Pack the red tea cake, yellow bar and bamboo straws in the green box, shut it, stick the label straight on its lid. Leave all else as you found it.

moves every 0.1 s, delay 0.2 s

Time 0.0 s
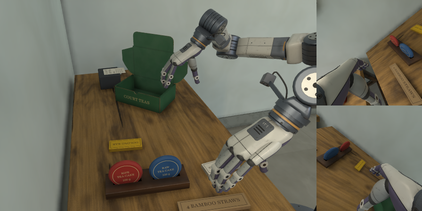C530 R520594452500600501403500475096t515488623i521606624m504606625r487607622l472604602e578584523 L543597347500600500597500525096t515512623i521394624m504394625r487393622l472396602e617583296

hold
R505497499 L502500492
R512492497 L505500480
R522485495 L509500464
R530479493 L513500451
R531479493 L514500450
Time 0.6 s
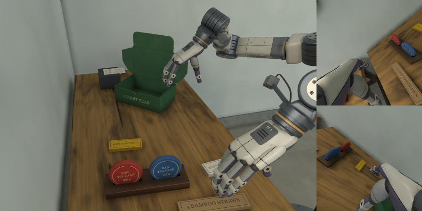C530 R523592451500600500403500475096t515488623i521606624m504606625r487607622l472604602e578584523 L544597342500600500597500525096t515512623i521394624m504394625r487393622l472396602e619584294

R525482495 L511500458
R515490497 L506500474
R506496499 L502500488
L500500498
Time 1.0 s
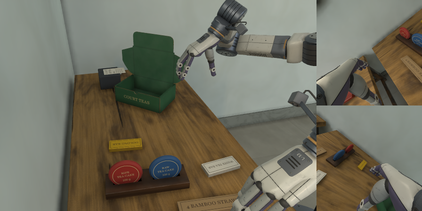C530 R534584449499600500403499475096t515488623i521606624m504606625r487607622l472604602e577581523 L549597324500600500597500525096t515512623i521394624m504394625r487393622l472396602e632584286

hold
hold
B500500499
R500500500 B500497494
B500493484
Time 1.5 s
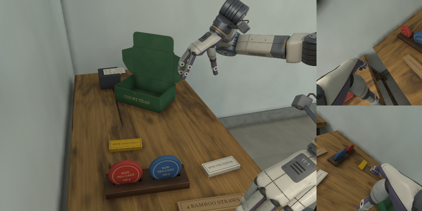C530 R535584449500600500403500475096t515488623i521606624m504606625r487607622l472604602e576580523 L549597323500600500597500525096t515512623i521394624m504394625r487393622l472396602e634584285

B500487471
B501482460
B501477450
B502472441
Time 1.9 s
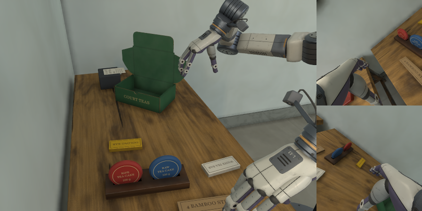C530 R536584456500600501402500479096t515488623i521606624m504606625r487607622l472604602e580580529 L544597330500600500598500521096t515512623i521394624m504394625r487393622l472396602e628584289

B504468433
B506466427
B508464422
B510462418
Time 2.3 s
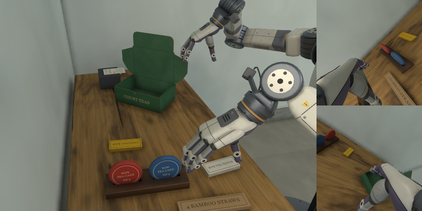C530 R540584489500600501400500495096t515488623i521606624m504606625r487607622l472604602e596580553 L528597363500600500600500505096t515512623i521394624m504394625r487393622l472396602e604584309

B513462417
B515463416
B517465418
B518468422
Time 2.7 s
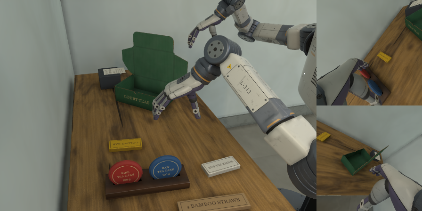C530 R552584532500600500402500518096t515488623i521606624m504606625r487607622l472604602e621580582 L512597412500600500598500482096t515512623i521394624m504394625r487393622l472396602e573584342

B518471428
B517475435
B517479443
B515484451
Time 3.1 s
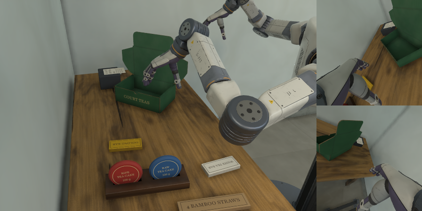C530 R570584571500600500408500540096t515488623i521606624m504606625r487607622l472604602e649580604 L504597463500600500592500460096t515512623i521394624m504394625r487393622l472396602e548584380

B511488462
B508491473
B505495485
hold
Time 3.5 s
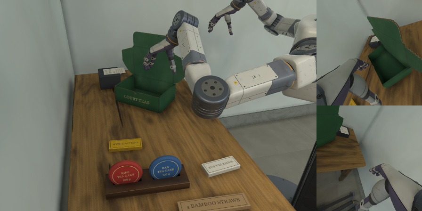C530 R584584592500600500415500553096t515488623i521606624m504606625r487607622l472604602e667580613 L503597495500600500585500447096t515512623i521394624m504394625r487393622l472396602e535584407

hold
hold
hold
hold
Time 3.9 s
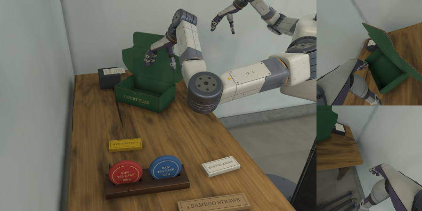C530 R587584596500600500416500555096t515488623i521606624m504606625r487607622l472604602e670580615 L503597500500600500584500445096t515512623i521394624m504394625r487393622l472396602e533584412

hold
hold
hold
R498500496494501499500e501496501 L490505507502499499500t500490501i500510501m500511500r500511500l500508504
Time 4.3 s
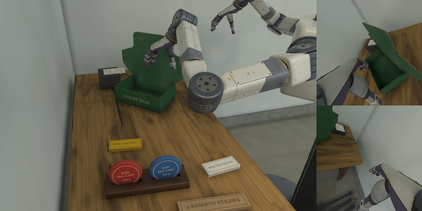C530 R587584596500600500416500555096t515488623i521606624m504606625r487607622l472604602e670580615 L503597500500600500584500445096t515512623i521394624m504394625r487393622l472396602e533584412

R496501491486502498500e499494501 L479511515503499498500t500489501i500512501m500512500r500512500l500509505
R493503484474504496500e494498500 L466518523505498497500t500487501i500513501m500512500r500512500
R490505478465506494500 L457522529507498496500t500488500i500511500m500512500r500512500l501507503
R487507472458507493500 L453525531508498496500t500488500i500511500m500512500r500512500l501509503
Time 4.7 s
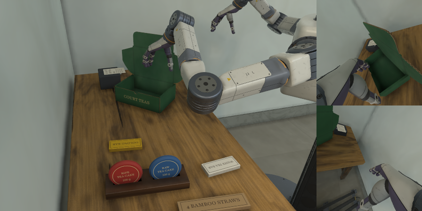C530 R586584593501600492417505556096t515488623i521606624m504606625r487607622l472604602e670579615 L500599503501600502584500446086t515504624i521403626m504402625r488402622l472402605e532585414

R486508469454508492500 L453525532508498496500t500488500i500510500m500512500r500512500l500510502
R486507466451509491500 L452525533508497496500t500488500i500511500m500512500r500512500l500514501
R485503464452510489500 L453524533508497496500t500489500i500512500m500512500r500512500l500512500
R482493460454513485500 L453524533508497496500t500491500i500505500m500505500r500505500l500510500
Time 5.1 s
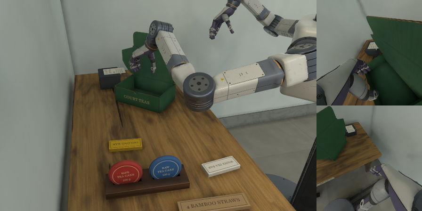C530 R582586581507581442424542550096t515488623i521606624m504606625r487607622l472604602e665584614 L482608515507599512585500448059t515490624i521417626m504416625r488416622l473412609e531589425

R478483457457515480500 L454523531508497496500t500498500i500505500m500505500r500505500l500504500
R478477462460516475500 L461520526507497497500t500498500r500502500l500502500
R482478472461515473500 L470515519506498499500t500498499i500504499
R488481487460513473500 L483508511t500489498i500507499m500504499
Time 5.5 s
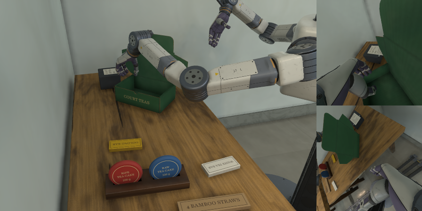C530 R575582564504529404443579522096t515488623i521606624m504606625r487607622l472604602e658593610 L464617528514597522587499451038t515479625i521426626m504426625r488426622l473425609e531590444

R494486499459512473500 Lt500499500i500500499m499500500
R497490507459511474500 Li500498500m500499500
R498490509459512474500
R498489508458512474500
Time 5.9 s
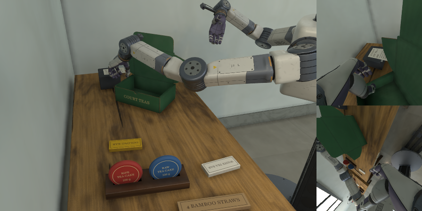C530 R569572557486477404477595480096t515488623i521606624m504606625r487607622l472604602e654600607 L456621534515595527588500452027t515473623i521432625m504430625r488428622l473426609e532588455

R498488507458511474500
R499487506459511475500
R499487506459511475500 L500500500500500499500
R499485505458512474500
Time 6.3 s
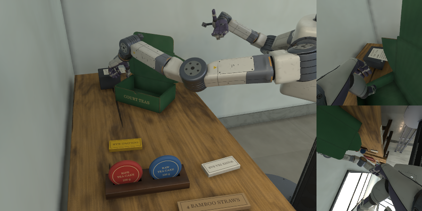C530 R566566561457439434502573432096t515488623i521606624m504606625r487607622l472604602e663610605 L456621534514595527588501452034t515478624i521429625m504428625r488428622l473426609e532588454

R498484505458512474500e530507496
R498483505459511475500e525500499
R497482505459511475500
R497481505459511475500
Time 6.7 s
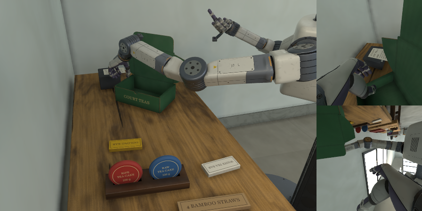C530 R564560565426435481505522403096t515488623i521606624m504606625r487607622l472604602e675615602 L456621534515595527588500452034t515478624i521429625m504428625r488428622l473426609e532587455

R496480505460512475500
R496479507459512475500
R497480509459512474500
R502488511459514475500
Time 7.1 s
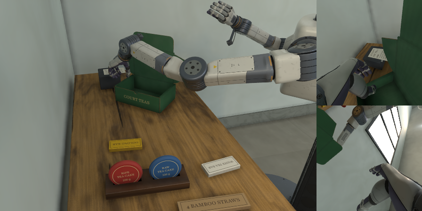C530 R562553569409467523488467406096t515488623i521606624m504606625r487607622l472604602e680610605 L456621534515595527588500452034t515478624i521429625m504428625r488428622l473426609e532587455

R508498513460516475500
R517512516461519476500
R524521520463522476500
R529530522464524476500
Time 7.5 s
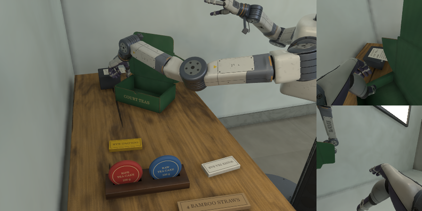C530 R563551575413520545455432442096t515488623i521606624m504606625r487607622l472604602e674597611 L456621534515595527588500452034t515478624i521429625m504428625r488428622l473426609e532587455

R531532524464525476500
R531534525464525476500e496484504
R530534526465525476500e500483504
R527530524469522479500
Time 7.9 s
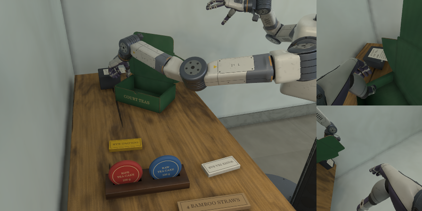C530 R572561582437562546426433489096t515488623i521606624m504606625r487607622l472604602e669592612 L456621534515595527588500452034t515478624i521429625m504428625r488428622l473426609e532587455

R523526521474519482500
R517520516481514487500e507493501
R512515511486510490500e512489503
R507507506493505495500
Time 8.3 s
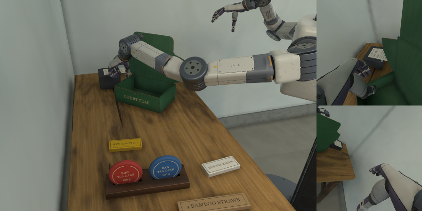C530 R586576591475595520416469543096t515488623i521606624m504606625r487607622l472604602e670588613 L456621534515595527588500452034t515478624i521429625m504428625r488428622l473426609e532587455

R503502502497502498500
R500500500
hold
hold
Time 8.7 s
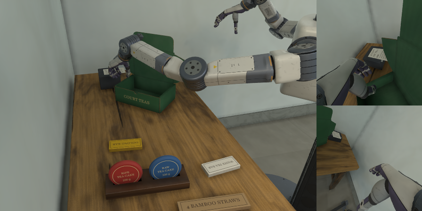C530 R590581594485598509418483554096t515488623i521606624m504606625r487607622l472604602e674585614 L456621534515595527588500452034t515478624i521429625m504428625r488428622l473426609e532587455

L500514500t500497500m500501500r500502500l500502500
L500528500t501490498i500504499m500503499
L500538501500499500500t500496499i500501500m500501500l500502500
L499535501t501489497i500506499m500503499
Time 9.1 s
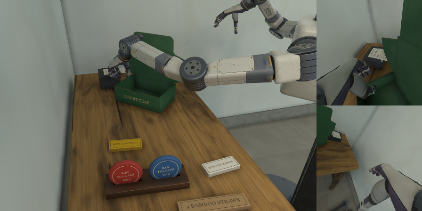C530 R590581594485598509418483554096t515488623i521606624m504606625r487607622l472604602e674585614 L456622534515595527588500452034t515477624i521429625m504428625r488428622l473426609e532588455

L500523501t499501500i500499500m500500501
Lt500495499i500502500m500502500
Lt499508502i500498501m500500501
Lt500501502i500502501m500505500r500505500l500505500
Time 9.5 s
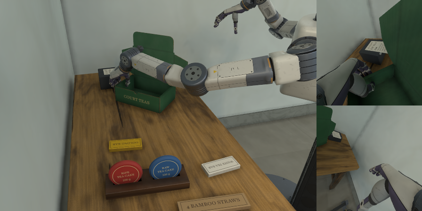C530 R590581594485598509418483554096t515488623i521606624m504606625r487607622l472604602e674585614 L456636534515595527588500453021t516468622i521433624m504431625r488430622l473428609e534593456

Li500503501m500505500
Lt500497501i500504500m500505500r500505500l500505500
Lt500496500i500505500m500505500r500505500l500505500
Lt500495500i500506500m500505500r500505500l500505500
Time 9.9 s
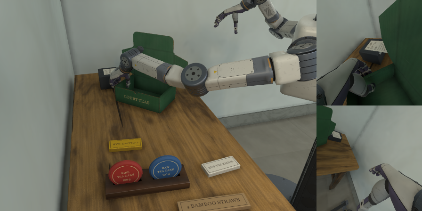C530 R590581594485598509418483554096t515488623i521606624m504606625r487607622l472604602e674585614 L456636534515595528588500453023t515471624i521433625m504435625r488433622l472431609e534594456

Lt500495500m500505500r500505500l500506500
Lt500495500i500506500m500505500r500505500l500506500
Lt500495500i500506500m500501500r500505500l500506500
Lt500497500i500506500r500505500l500506500
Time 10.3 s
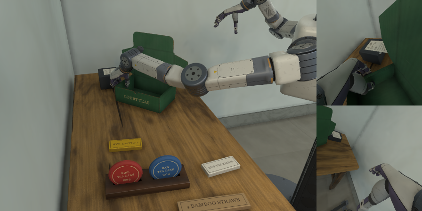C530 R590581594485598509418483554096t515488623i521606624m504606625r487607622l472604602e674585614 L456636534515595528588500453012t515466625i521439626m504440626r488439622l472437609e534593456

Lt500497499i500502499m500502499r500507500l500505500
L500501500t501488495i500505497m500504498r500502499
Lt502477491i499509496m500507498r500504498
L500501499t503472488i499512495m500507497r501504498l501502499
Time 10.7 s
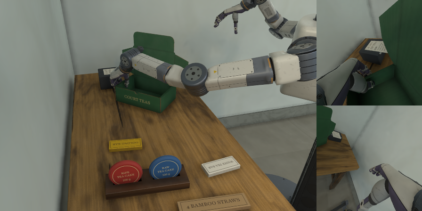C530 R590581594485598509418483554096t515488623i521606624m504606625r487607622l472604602e674585614 L456635534515595528588500453008t515466625i521444626m504442625r487444622l472444610e534593456

L500500497500497500500r501503499e498499492
L499500493500492500500i499513495
L498500487500487500500t502475489r500503499
L498500483500483500500
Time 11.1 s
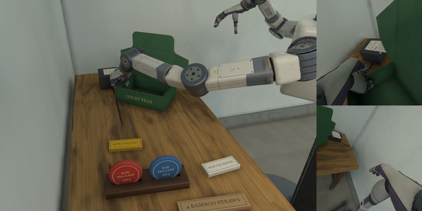C530 R590581594485598509418483554096t515488623i521606624m504606625r487607622l472604602e674585614 L456636534514595528589500454004t516463624i521444625m504444625r488445622l472446609e534594455

L498500481500481500500
L500500480500480500500
L501500479500479500500
L503500479500479500500
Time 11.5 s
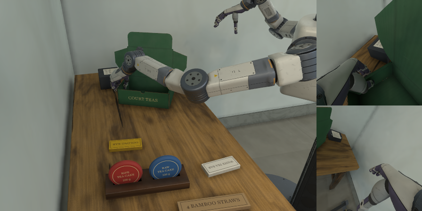C530 R590581593485598509418483554096t515488623i521606624m504606625r487607622l472604602e674585614 L455636528508595530596501474004t516463624i520443625m504444625r487446622l473447609e533596447

L504500480500480499500
L506500480500480499500
L507500480500480499500
L508500481500480500500
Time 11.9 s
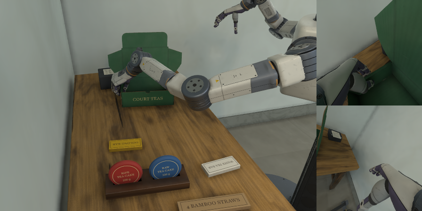C530 R590581594485598509418483554096t515488623i521606624m504606625r487607622l472604602e674585614 L456636519499595531600501501004t516463624i520443625m504444625r487446622l473447609e533599439

L510500481500479500500
L511500482500479499500
L513500482500480499500t501476489r501503499e501502495
L514500483500480499500e501501496
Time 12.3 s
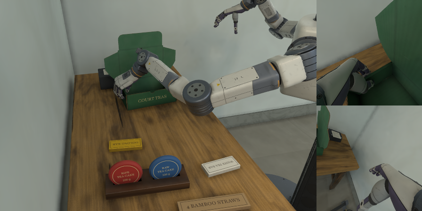C530 R590581594485598509418483554096t515488623i521606624m504606625r487607622l472604602e674585614 L459636511490595530596501529004t516463624i520443625m504444625r487446622l473447609e534601435

L514500484500480500500
L514500485500480500500
L516501486500480499500
L516500487500481499500
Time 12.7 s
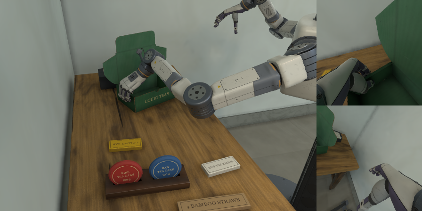C530 R590581593485598509418483554096t515488623i521606624m504606625r487607622l472604602e674585614 L464636504483595526584500554004t516463624i520443625m504444625r488446622l473447609e535602434

L514500490499484499500
L511500493499488500500
L506500496500493500500
Lt500476490
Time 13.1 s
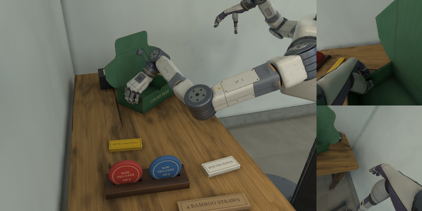C530 R590581594485598509418483554096t515488623i521606624m504606625r487607622l472604602e674585614 L469636499477595521567500574004t516463624i520443625m504444625r488446622l473447609e536604435

hold
hold
Lt500487496i500507498m500503499r500501499
Lt501500500i500500501m500501500r500501500
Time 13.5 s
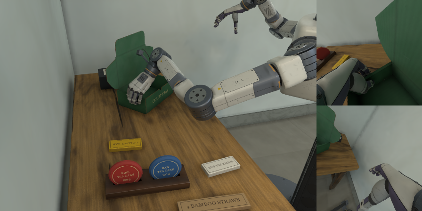C530 R590581594485598509418483554096t515488623i521606624m504606625r487607622l472604602e674585614 L471636498475595519563500578005t515463624i520443626m503444625r488446622l473447609e536605435

Lt500502500i500498500m500498500r500498500l500498500
Lt500504500i500496500m500496500r500496500l500495500
Lt499509499i500489499m500489499r500488500l500485500
Lt499509499m500490500r500491500
Lt500506500i501494500r500491500l499489500
Ll500495500
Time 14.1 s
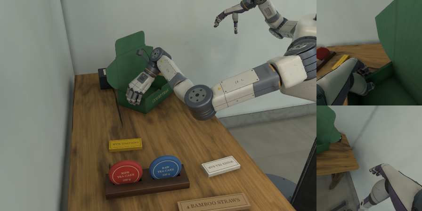C530 R590581594485598509418483554096t515488623i521606624m504606625r487607622l472604602e674585614 L471636498475595520563500578018t515470624i520436625m503437624r488438622l473438609e536605435

L500492500t500502501i501499500m501498501r500495500l500496500
L500477500
L497463492499504500500t500505500i500496500m500495500r500495500l500495500e492482492
L493456478498512500500m500496500
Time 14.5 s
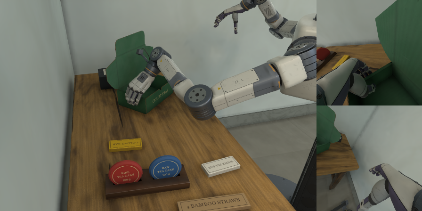C530 R590581594485598509418483554096t515488623i521606624m504606625r487607622l472604602e674585614 L471634498476595520563500578028t515475624i521432625m504432625r488431622l472429609e536605435

L487458460496520500500t500503500i500497500
L483463448496527501500
L481467441495530501500
L480468439495532502500e515475431
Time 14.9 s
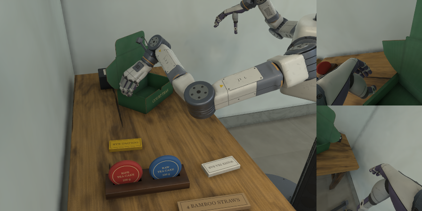C530 R590581594485598509418483554096t515488623i521606624m504606625r487607622l472604602e674585614 L468618488479596520576503565036t515479624i521428625m504428625r488427622l472425609e533598426

L481469440495533501500e519473437
L482471440495533501500
L486475441495532501500
L489481442495532502500
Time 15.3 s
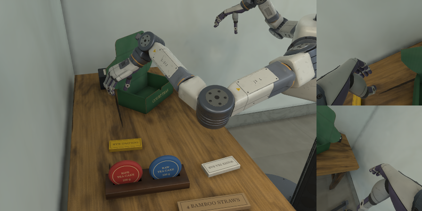C530 R590580594485598509418483554096t515488623i521606624m504606625r487607622l472604602e674585614 L460605464487597521596507526036t515479625i521428625m504428625r488427622l472425609e538588400

L494486443494533502500
L499492443494533502500
L504498444494533501500
L509504446495532501500
